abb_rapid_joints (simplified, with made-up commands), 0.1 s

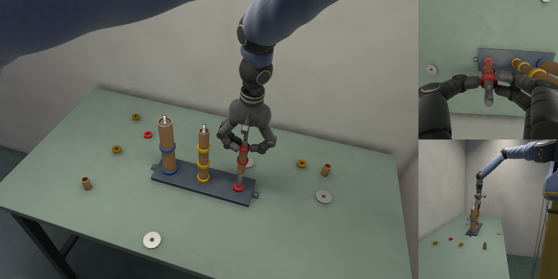R joints 60 129 -107 112 -45 3 41, 42 -859 209, 0 0 -100, 87 49 0, 26, tips 0 -26 158, 15 22 160, -15 23 160. Torso joints 848. Base. Camera -330 -358 859, 51 -49 -71, -68 -74 2
MoveAbsJ [59.6,129.3,-107.4,111.5,-45.0,3.2,41.2], v10, fine, tool0;
g_MoveTo 26.0;
Set_thumb [0.0,-25.7,158.1];
Set_index [15.2,22.5,160.0];
Set_middle [-15.2,23.1,159.9];
Set_torso [847.6];
Set_base [0.0,0.0,0.0];

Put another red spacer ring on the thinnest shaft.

MoveAbsJ [59.5,129.3,-107.3,111.6,-45.1,3.3,41.2], v20, fine, tool0;
g_MoveTo 30.8;
Set_thumb [0.0,-28.7,158.2];
Set_index [15.2,25.5,160.0];
Set_middle [-15.2,26.1,159.9];
